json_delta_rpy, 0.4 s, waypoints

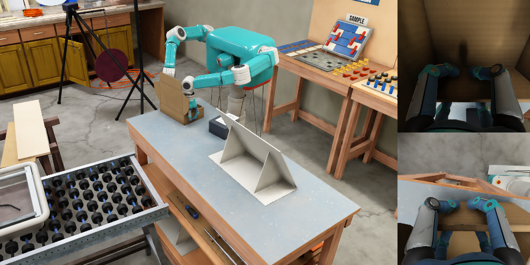R 536 -81 31, 0 -13 -99, -73 67 -9, 19, tips 0 -17 120, 16 0 122, 0 16 118, -15 0 119. L 535 139 30, 0 7 -100, -69 -72 -5, 18, tips 0 19 119, 19 0 119, 0 -12 120, -12 0 120. Base. Camera 1669 1507 1067, -55 -63 -54, -75 66 0

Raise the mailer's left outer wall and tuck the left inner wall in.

{"right": {"position": {"x": -4.3, "y": 0.8, "z": 19.9}, "rotation": {"roll": 7.4, "pitch": 0.4, "yaw": -0.1}, "grip": 0.44, "thumb": {"thumb_x": 0.0, "thumb_y": -17.8, "thumb_z": 3.0}, "index": {"index_x": 20.0, "index_y": 0.0, "index_z": 1.0}, "middle": {"middle_x": 0.0, "middle_y": 17.5, "middle_z": 4.7}, "ring": {"ring_x": -18.0, "ring_y": 0.0, "ring_z": 3.2}}, "left": {"position": {"x": -4.5, "y": -3.8, "z": 19.3}, "rotation": {"roll": -3.9, "pitch": -0.1, "yaw": -0.1}, "grip": 0.76, "thumb": {"thumb_x": 0.0, "thumb_y": 38.4, "thumb_z": 3.8}, "index": {"index_x": 38.6, "index_y": 0.0, "index_z": 4.7}, "middle": {"middle_x": 0.0, "middle_y": -45.8, "middle_z": 2.0}, "ring": {"ring_x": -45.9, "ring_y": 0.0, "ring_z": 2.0}}, "base": {"forward": 0.3, "left": 0.0, "turn_left": 0.0}}
